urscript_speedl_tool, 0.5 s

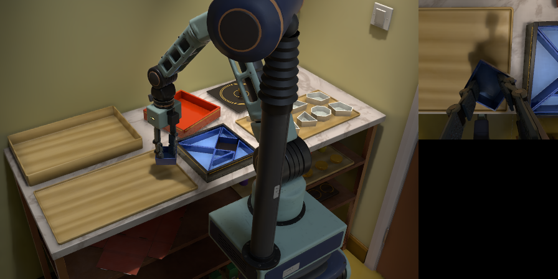R -133 911 1223, -1 100 -1, 68 1 74, 43. Base. Camera 1830, 0 58 82, 100 -1 0

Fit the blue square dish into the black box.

speedl(in_tool([-0.054, 0.237, 0.004, -0.01, 0.01, 0.23]), a=5)
rq_move(175)
set_base([0.000, 0.000, 0.000])
